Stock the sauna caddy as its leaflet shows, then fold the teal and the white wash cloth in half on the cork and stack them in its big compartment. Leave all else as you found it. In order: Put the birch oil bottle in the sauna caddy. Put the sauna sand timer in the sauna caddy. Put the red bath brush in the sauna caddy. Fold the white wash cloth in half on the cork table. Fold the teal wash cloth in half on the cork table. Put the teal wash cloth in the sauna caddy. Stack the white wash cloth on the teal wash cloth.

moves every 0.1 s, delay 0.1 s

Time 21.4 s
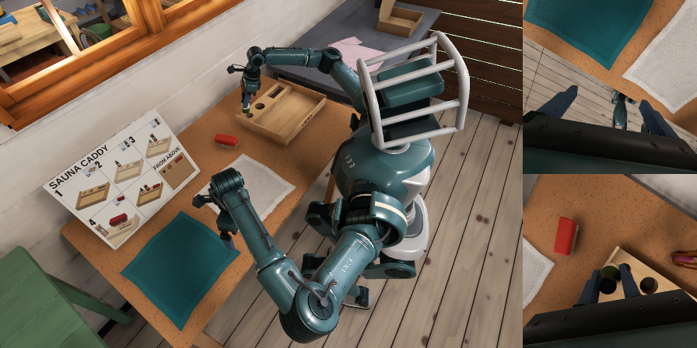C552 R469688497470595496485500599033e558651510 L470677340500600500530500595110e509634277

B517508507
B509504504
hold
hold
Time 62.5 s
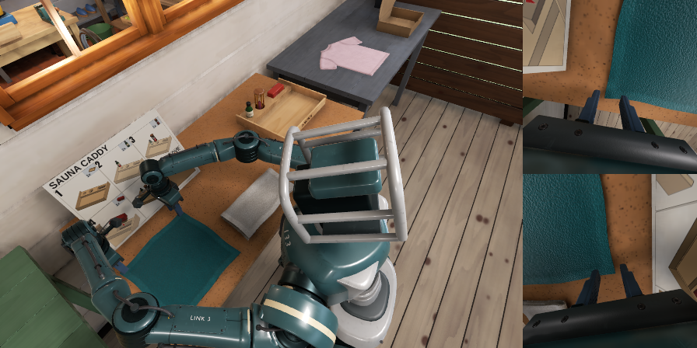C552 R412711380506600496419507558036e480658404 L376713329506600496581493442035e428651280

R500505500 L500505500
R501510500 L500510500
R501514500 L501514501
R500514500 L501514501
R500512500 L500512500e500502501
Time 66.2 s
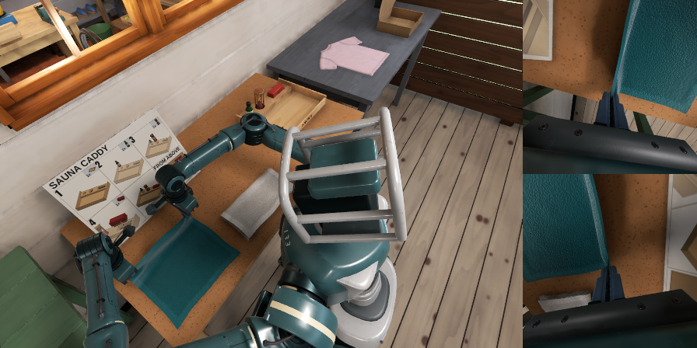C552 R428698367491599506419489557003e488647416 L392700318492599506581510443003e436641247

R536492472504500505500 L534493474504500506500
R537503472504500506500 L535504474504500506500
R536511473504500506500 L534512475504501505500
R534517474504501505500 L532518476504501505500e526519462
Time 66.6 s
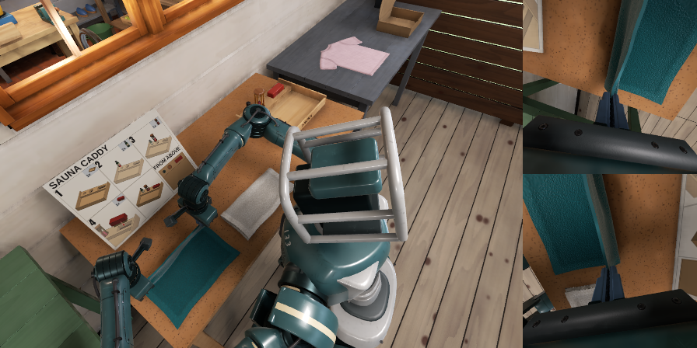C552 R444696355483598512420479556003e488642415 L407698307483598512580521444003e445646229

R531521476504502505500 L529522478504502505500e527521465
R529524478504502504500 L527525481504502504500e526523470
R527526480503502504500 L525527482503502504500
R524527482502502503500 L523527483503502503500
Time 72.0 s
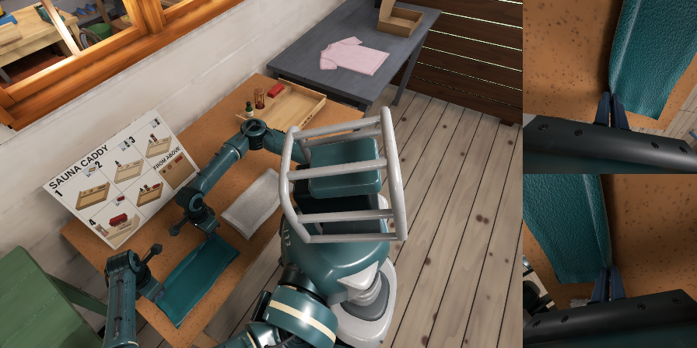C552 R445713355505600496420507560005e486657418 L410715309506600496580493441005e436646243

R508480494504500505500 L508480494504500506500e512493482
R505487497503500503500 L506487496503500504500
R503494498 L503494498
R501497499
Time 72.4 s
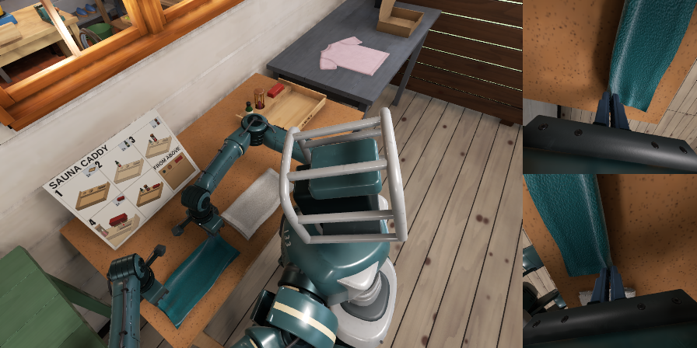C552 R447707353500600500420500560005e487652417 L413709307500600500580500441005e440645237

hold
hold
R503494498 L503493498
R507485495 L506484495
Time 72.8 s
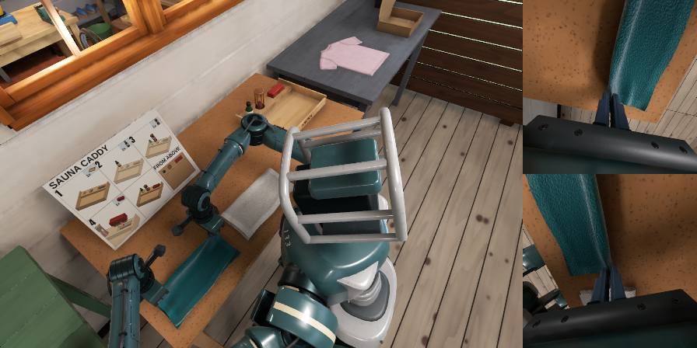C552 R448705353500600500420500560005e487651417 L413708306500600500580500440005e440644236

R512471491 L512471491
R515461488e503476495 L516461488
R515454489e504471493 L516454489
R512450493 L513451492
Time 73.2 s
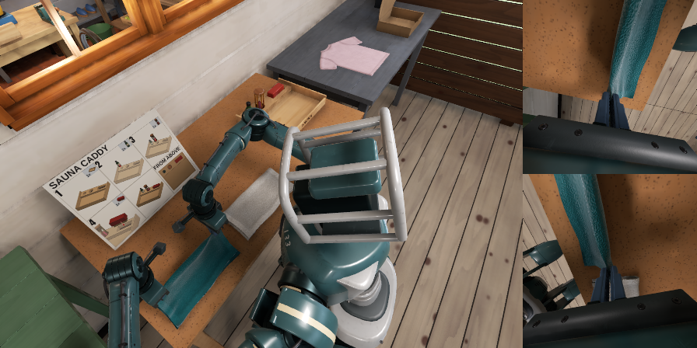C552 R454690348500600500420500560005e488642415 L419692302500600501580501441005e445641231

R509451502 L511451501
R509457514500499500500 L511456512499499500500e500477513
R513472531500497500500 L518473527499497500500e496475522
R518488543500495500500e529490535 L526489539500495500500e493477528
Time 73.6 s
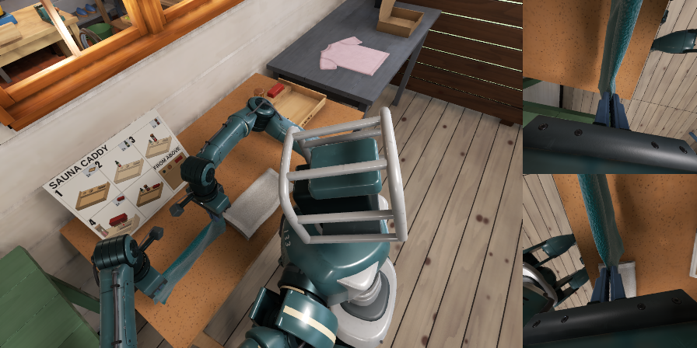C552 R458672354500600500419500558005e493635419 L425674307500600500582500442005e445632236

R520498549500495500500e535494540 L529498544500495500500e492480533
R521500549500495500500e534503539 L529500544500495500500e492480536
R520500549501495500500e534508536 L529501544500495500500e494481538
R520500549501495499500e540502532 L529501544500495500500e496482540
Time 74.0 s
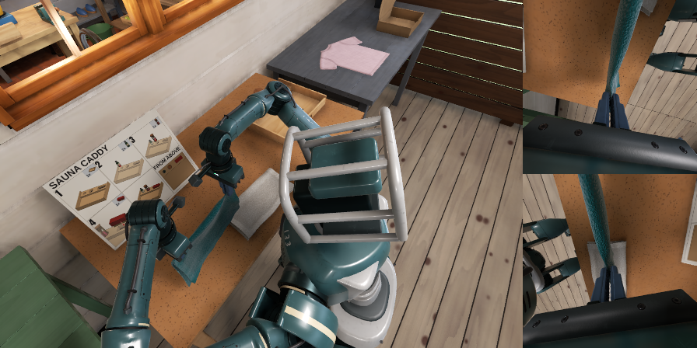C552 R467671375499600500414500552005e508635436 L438673326500600499586500448005e442623252

R521500549500495499500e543502530 L530500544501494500500e498483542
R521500549500495500500e542509528 L529500544501494500500e501484543
R520500549501495500500e542512524 L529501544500495500500e504485545
R520500549501495500500e544507519 L529501544500495500500e506488546
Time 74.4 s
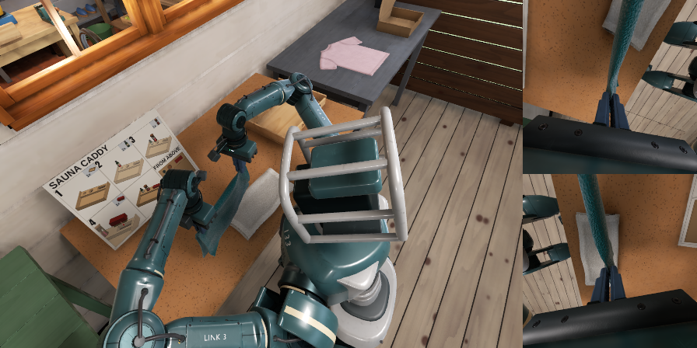C552 R476671397500600500411500545005e527638448 L451674346500600499589500455005e443616271

R521500549500495500500e545508516 L529500544501495500500e509489547
R521500549500495500500e542513514 L529500544501495500500e512491546
R520500549500495499500e538516511 L529500544500495500500e514493547
R520500549501495499500e535515508 L528500544500495500500e517496547
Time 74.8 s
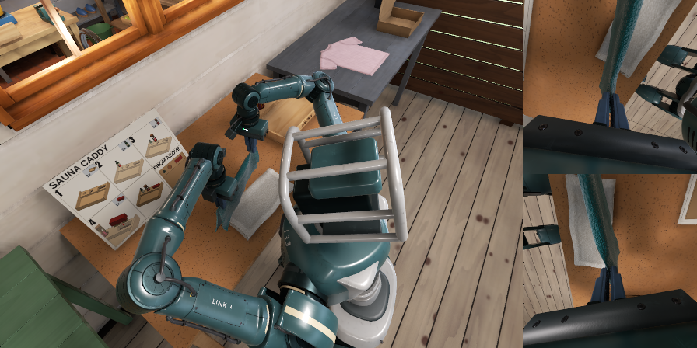C552 R485671418500600499408500539005e546643454 L464673365500600499592500462005e448612292

R520500548501495500500e534515505 L528501543501495500500e519498545
R518500544501495500500e530513503 L526501540501495500500e520500541
R514500533500496500500 L520500531501496500500
R509500522500497500500 L512500520
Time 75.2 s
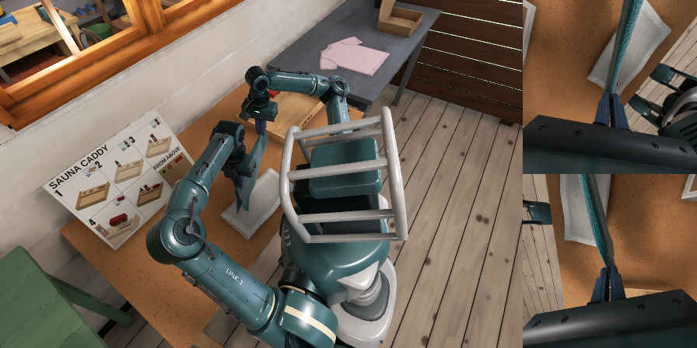C552 R493671436500600499405500532005e558649455 L475674382500600500595500468005e456612309

R504500510 L505500508500499500500
hold
R500500500
hold
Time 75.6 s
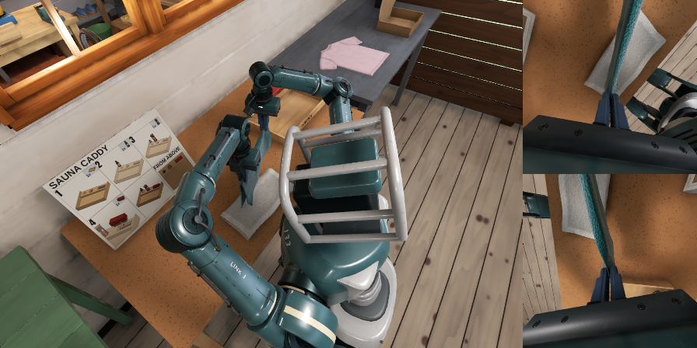C552 R494671439500600500405500531005e560649456 L476674384500600500595500469005e457613311

hold
B500498499
B501495497
L500500501 B501491494
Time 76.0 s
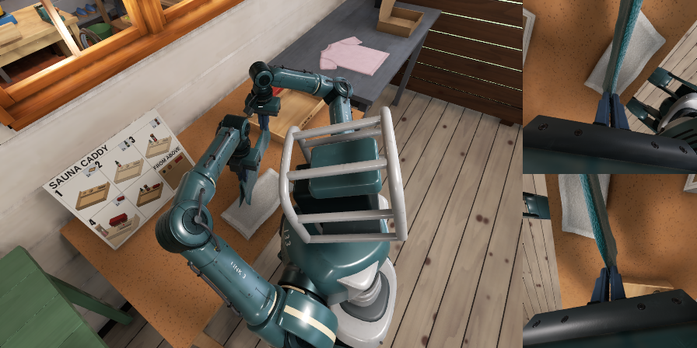C552 R495671440500600500405500532005e561649456 L477674385500600500595500468005e457613312

L500500501 B502487491
B502482487
B503479485
B504475483
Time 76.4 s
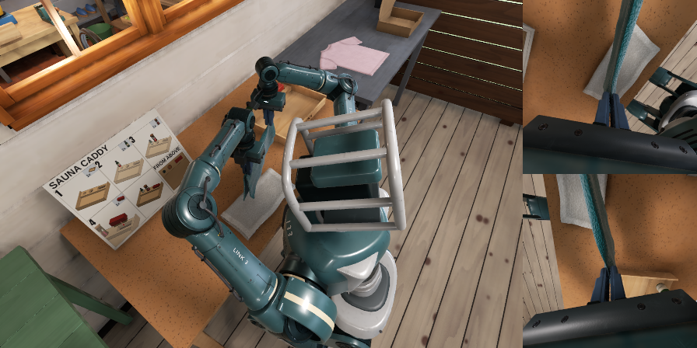C552 R502671448500600500406500535005e568649462 L481674394500600500594500465005e459613322

B504472481
B504469478
B504467476
B504465475
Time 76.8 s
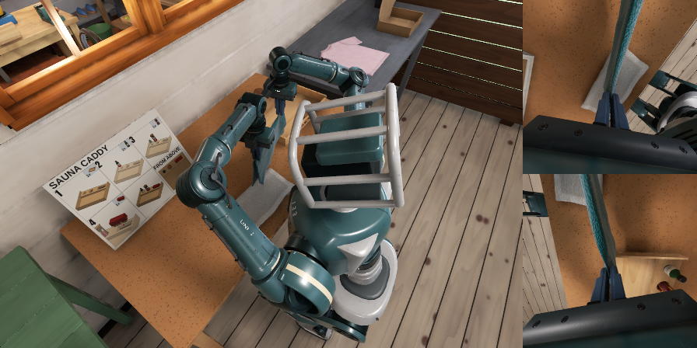C552 R514671463500600500409500541005e581649473 L490674410500600500591500459005e463613340

B505463475
B505462474
B505462473
B505463473
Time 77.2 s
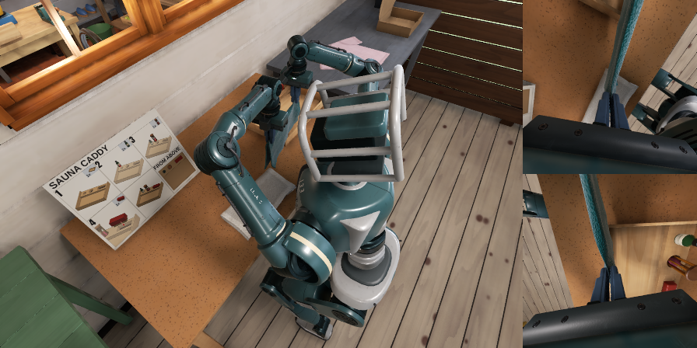C552 R530672480500600500412500548005e598649485 L503674429500600500588500452005e471613362

B505463474
B504463475
B504465475
B504467476
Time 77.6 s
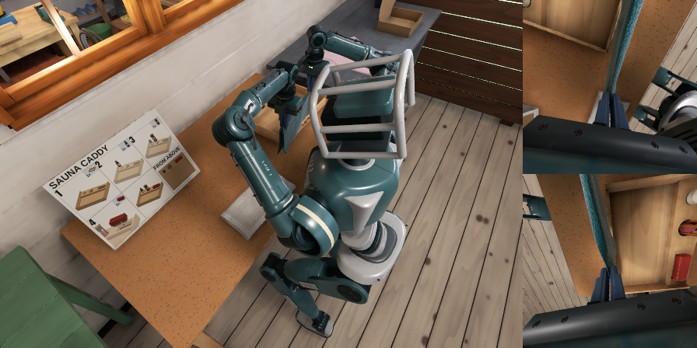C552 R548671496500600500416500554005e616649495 L517674447500600500584500445005e479613382

B504470479
B504472481
B504475483
B503479485
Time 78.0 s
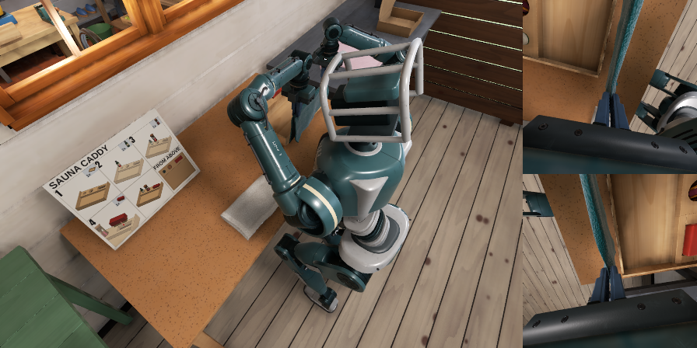C552 R563671507500600500420500559005e630649502 L528674460500600500580500441005e487613398

B502483488
B502487490
B502491493
B501495497
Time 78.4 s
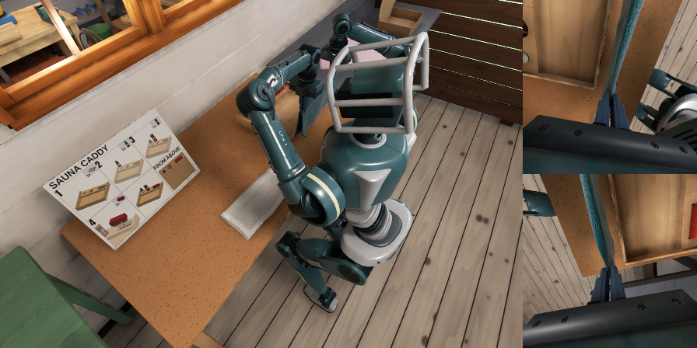C552 R570672512500600500421500562005e637649505 L534674466500600500578500438005e491613405

hold
hold
hold
hold
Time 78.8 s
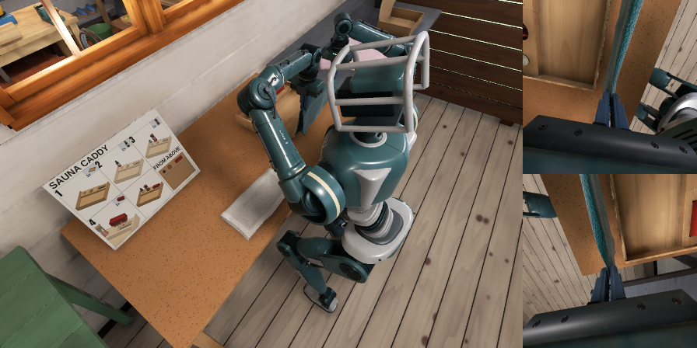C552 R570671512500600500421500562005e638649505 L534674467500600500579500438005e491613405

hold
R495500504 L495500504
R488500510 L488500510
R478500517 L478500517
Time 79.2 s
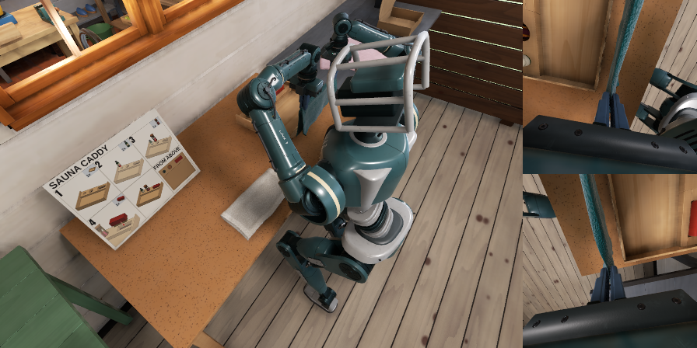C552 R568671514500600500421500562005e635649506 L532674469500600500579500438005e491614406

R472500522e475490507 L473499521
R476501519e480487504 L476499519
R484500513 L485500513
R493499506 L493500506
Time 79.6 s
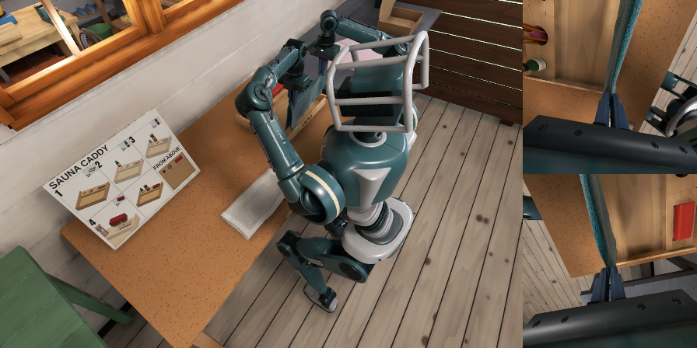C552 R558672522500600500421500562005e627645508 L522674476500600499579499438005e489618409

R498500502
hold
hold
hold
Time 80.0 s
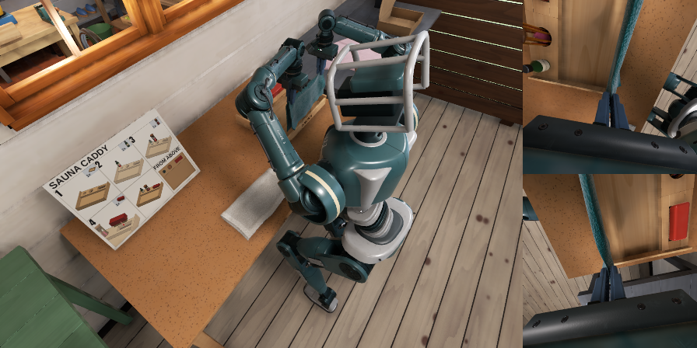C552 R558672522500600500421500562005e626645508 L522674477500600499579500438005e489618409

hold
R500507499 L500507499
R499516499 L500516498e497502499
R495525502500499500500 L496525501500499500500e495506501
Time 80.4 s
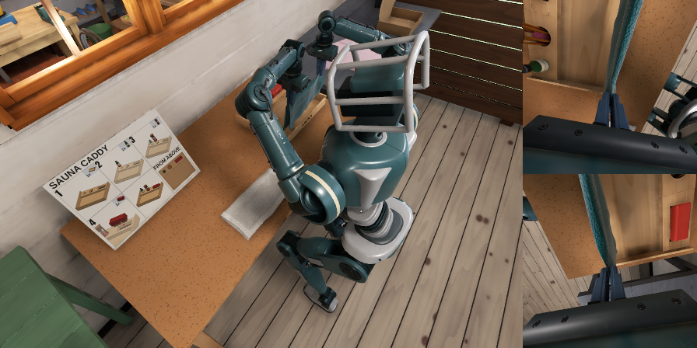C552 R557675522500600500421500562005e627646508 L522677476500600500579500438005e488618409

R490529506 L491528505e494511504
R483526512 L483525512e494515507
R477520518 L477519517e495516508
R475519519 L475519520e497517509
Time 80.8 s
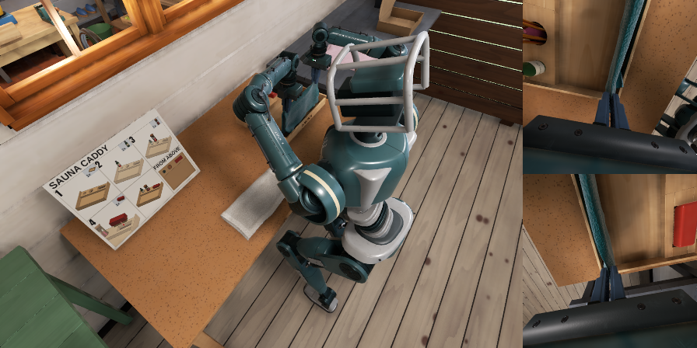C552 R551686527500600500421500561005e622648510 L515687481500600499579500439005e486624412

R475523519 L476522519
R477526518 L477526518
R477528517 L477528518
R478529516 L478528517501501500500
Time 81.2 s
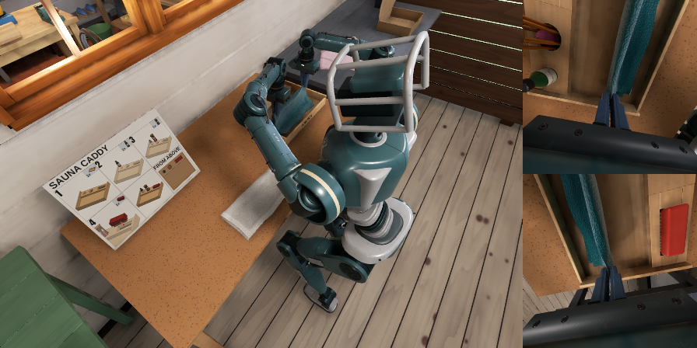C552 R540696535500600500421500561005e611651512 L505699489500600499579499439005e485634417

R479529516501500501500e478507502 L479528516502500501500
R482526514502500502500 L482526514502500502500
R486523511502500503500 L486522512502500503500
R489519508502500503500 L489518509502500503500e503510505
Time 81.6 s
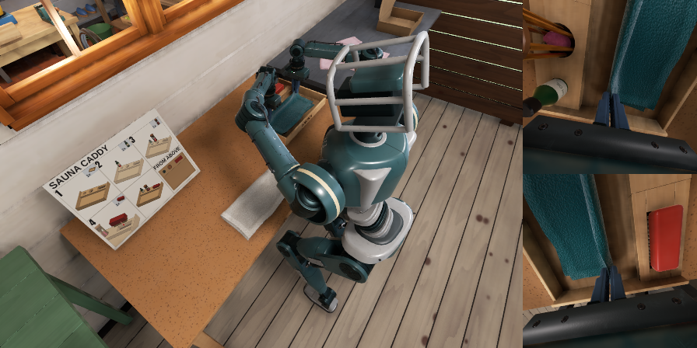C552 R533708541498600501421498561005e604655513 L497710495498600501579502439005e486643421

R491514506502500502517 L491514507502500502517e502506502
R496508504 L495509504
R499504501
R500501500500500501500
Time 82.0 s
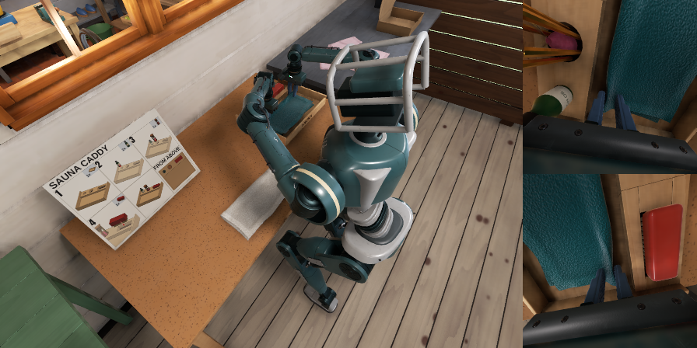C552 R530712543497600503421495561022e602657513 L495715496496600503579505439022e486645422

hold
L500500500
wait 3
R501491499 L501493499
R503481498 L502483498
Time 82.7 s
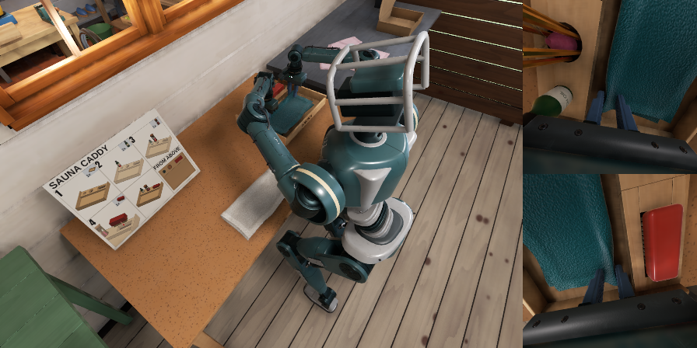C552 R530712542496600503421495561022e603657513 L495714496496600503579505439022e486644421

R507467495 L506470495
R511459489 L510462490e499474490
R507461476500501499500 L508462479500501500500e492469482
R499471463499502498519e503485497 L501469469499502499519e483471474
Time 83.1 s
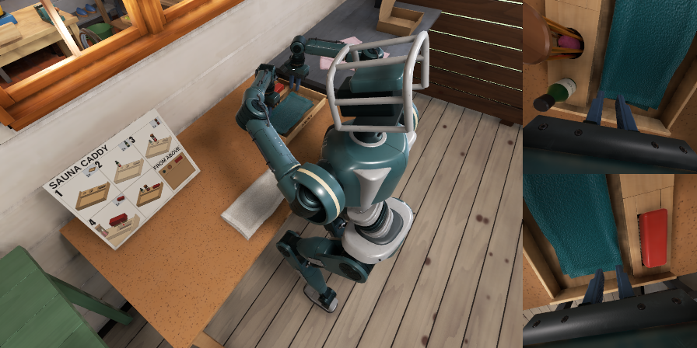C552 R534697539495600503421495561022e607651512 L498701493496600503579505439022e485634417

R488487454498503498500e493489498 L489486460498503498500e473480469
R481499450498504498500e485494499 L480500455497504497500e466489465
R478504449497504498500e479497499 L476508454497504497500e466495463
R477504448497504498500e475497498 L475509453497504497500e468497461
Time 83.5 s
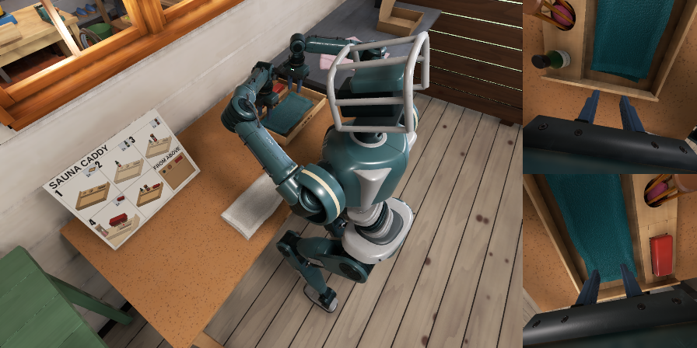C552 R528693519499600501424498565041e602648512 L492696476499600501576502435041e472628401

R477504448497504498500e472496497 L475508453497504497500e471500461
R477505448498504498500e470496495 L475508453497505497500e474502460
R478505448498504497500e468497493 L475509454497505497500e477504459
R478505449498503498500e466498491 L475508454497504497500e480505459
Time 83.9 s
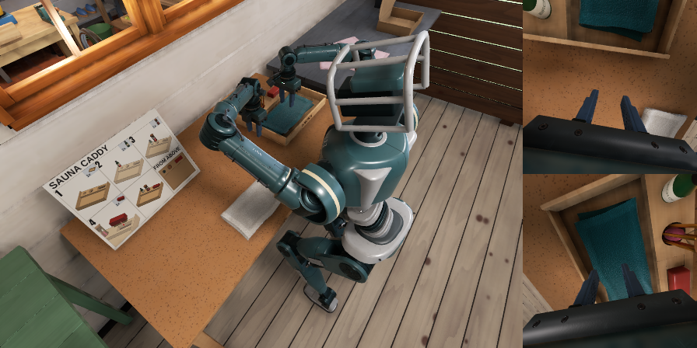C552 R518695496502600498428503569041e589646510 L481699456503600498571496430041e460628384

R478507449497503498500e465499489 L475507454497504498500e483506458
R478510449497504498500e464500487 L476507454497504498500e485508458
R478513450498504498500 L477508456497504497500e488509459
R479516451498503498500 L478507459497504497500e491509461
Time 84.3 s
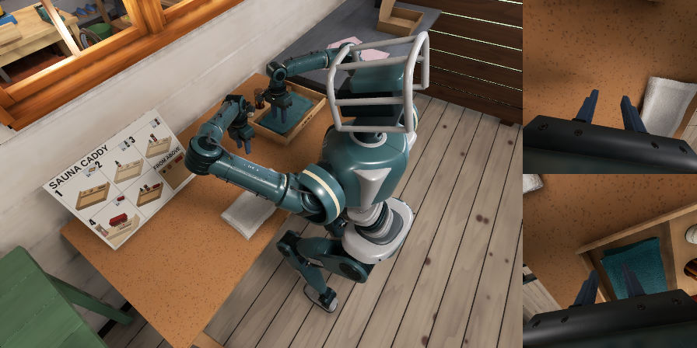C552 R508698474505600494432508573041e573646504 L470702436506600494567491426041e453631365

R480519453498503498500 L483505469498503498500
R481521457498504499500 L489503480499502499500
R486517467498503499500 L495502490499501500500
R490511479
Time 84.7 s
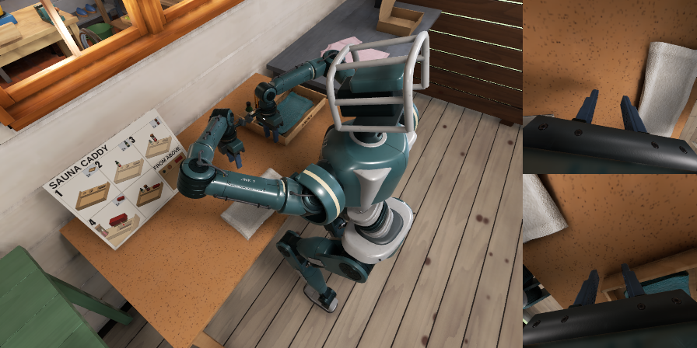C552 R500707454508599492436511576041e559650497 L464704424508599491563488424041e451634355

R495505490
hold
hold
hold
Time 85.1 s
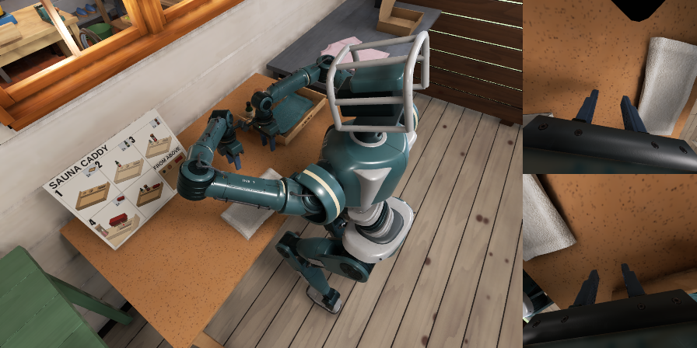C552 R498708451508599491437512576041e557651495 L464704424508599491563488424041e451634355

B498501505
B491504519
B482508537
B476511549
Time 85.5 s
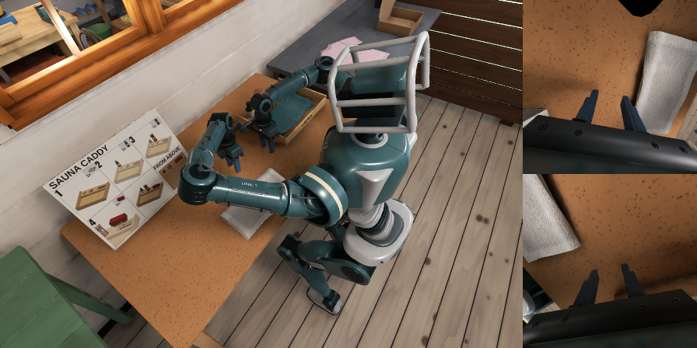C552 R496709443508599491433512573041e553651491 L463705414508599491567488427041e455634345

B475511552
B479509544
B487506527
hold
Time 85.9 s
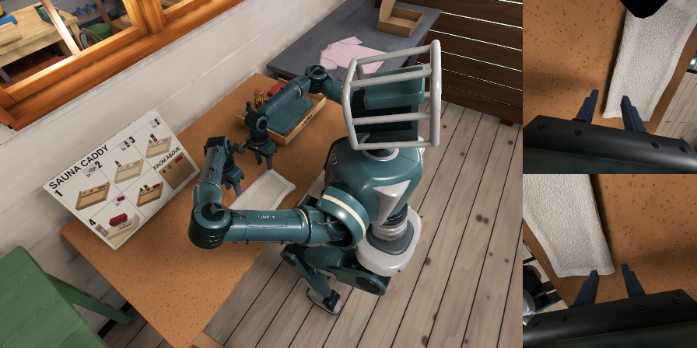C552 R493708423509599493424512563041e543650478 L465704390509599493576488436041e464634321

hold
hold
hold
hold
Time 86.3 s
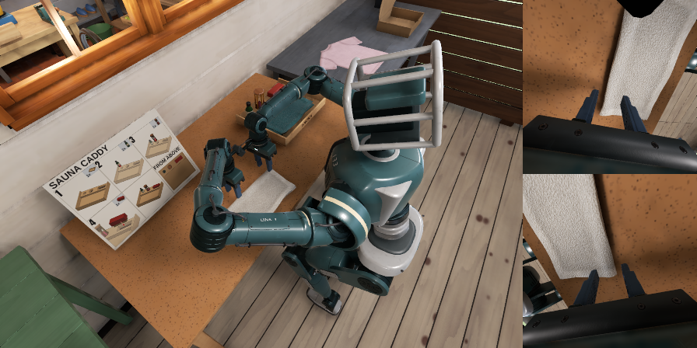C552 R493708423509599492424512564041e543650478 L464704391509599492576488436041e464634321

hold
R499500499 L496503495
R499501498 L491506488
L485510478
L481513472
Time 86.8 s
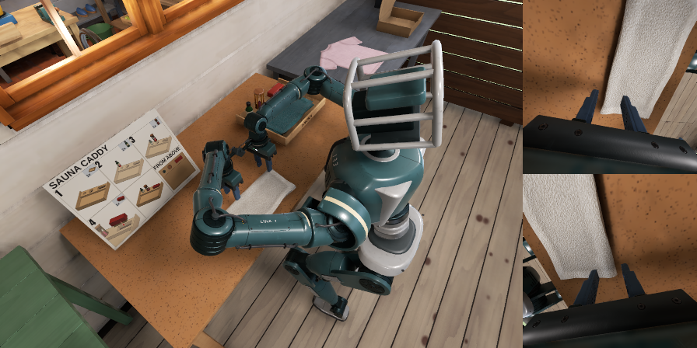C552 R492709423509599492424512564041e543651478 L462706387509599492576488436041e464637317

L483512476
L489508484
R500500500 L495504492
Le501498499
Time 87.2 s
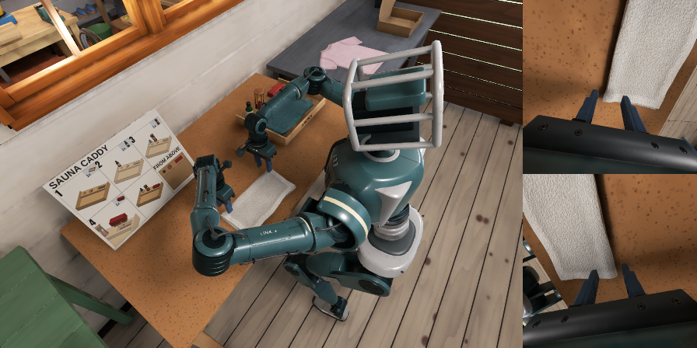C552 R493709423509599492424512564041e543651478 L455711378510599492576488437041e465641310

hold
hold
hold
R501505502 L499505502
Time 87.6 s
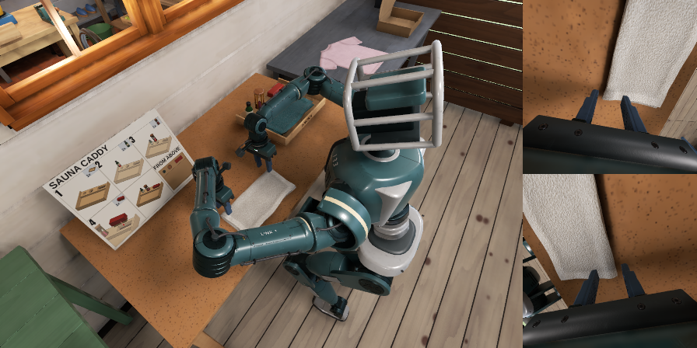C552 R492709423509599492424512564041e543651478 L455711378509599492576488436041e465640310

R502511504 L499511504
R502516505500501500500 L499516505500501500500
R502518505 L499517505e495512504
R502516503500501500500 L499515503500501500500e495514504
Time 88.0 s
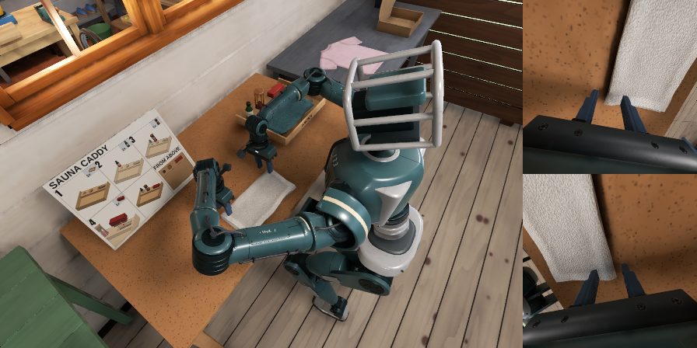C552 R493714424509599492424512564041e544654479 L455716379509599492576488436041e464643312

R501511501500501500492 L499512501500500500492e497509503
R501505500 L501506500
R502502499500500500486 L502503498500500500484
R503502498 L502503498
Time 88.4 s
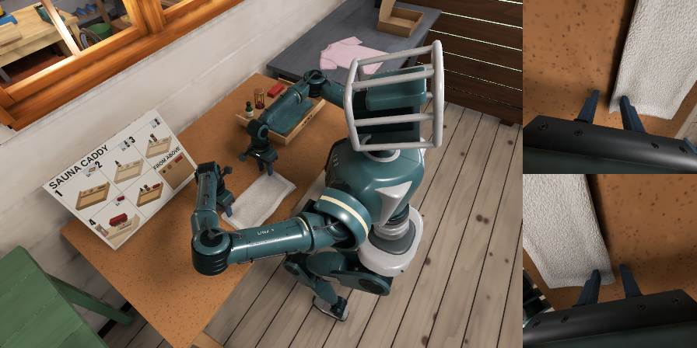C552 R494717425509599492425512565029e544655480 L456719380509599491575487436030e463645313

R502501498500500500491 L501503499501500501490
R503501498 L502503498
R502502498500500500491 L501504499501500501491
R503502498 L502504498
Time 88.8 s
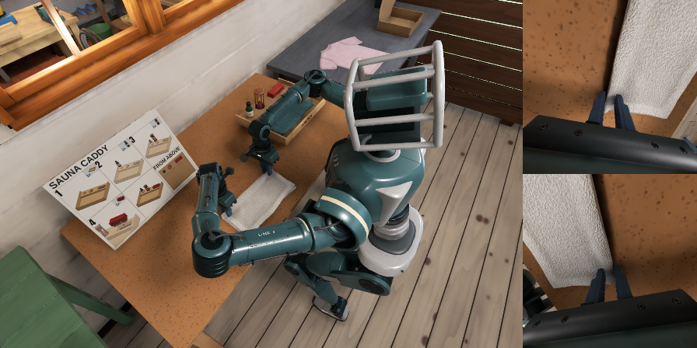C552 R495717424509599492425512565014e544655480 L457719378509599491575487435014e463645311

R504503497500500499495 L501504498501500500494
R504503497500500499495 L502504497500500500495
R504503497 L503504497
R504503497500499499500
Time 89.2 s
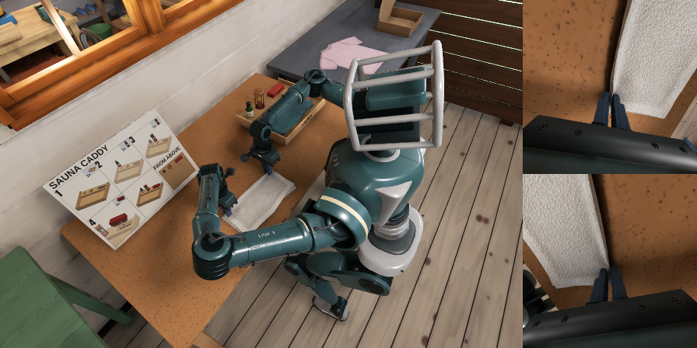C552 R496717423508599492425512565008e544655480 L457719378509599492575488435007e464645310

R504502497
R503501498 L502503498
R503500498 L503501497
R504496497501500500500 L504497496501500500500
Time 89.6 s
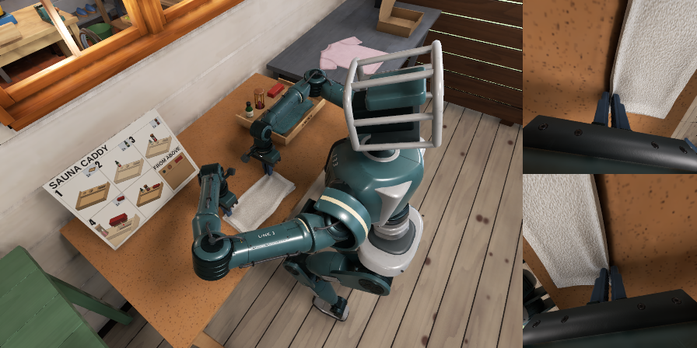C552 R496717423509599492425512565006e544655480 L458719378508599492575488435006e464645310

R506491496502500502490 L506492495502500502500
R508483494504500504500 L508484493503500504490
R509478493505500505500e503478498 L509479492504500506500
R508480494505500505500 L507481493504500505500
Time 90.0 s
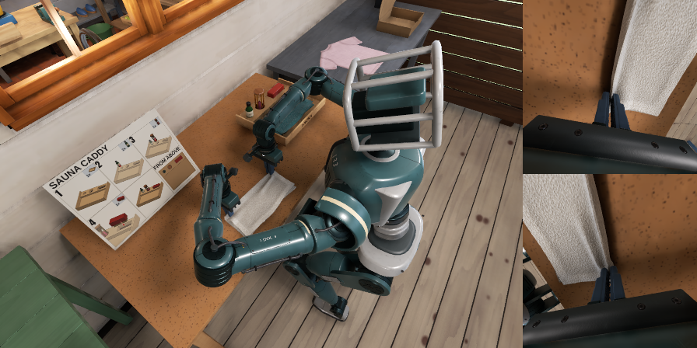C552 R499712421504600496424506565004e545649480 L460714376504600496576494435005e467645303

R506487496503500503500 L505487495503500503500
R502494498 L502493498
R501498500
hold
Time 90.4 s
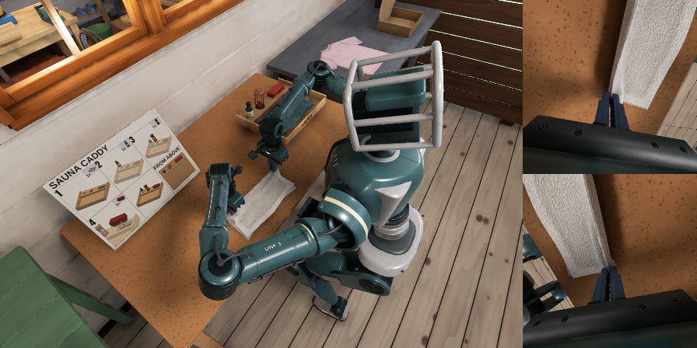C552 R501707419500600500424501565004e545646479 L462709374500600500576500435005e468645300

hold
R503492497 L503493497e503495496
R506483494 L507483494
R512469490 L513469489
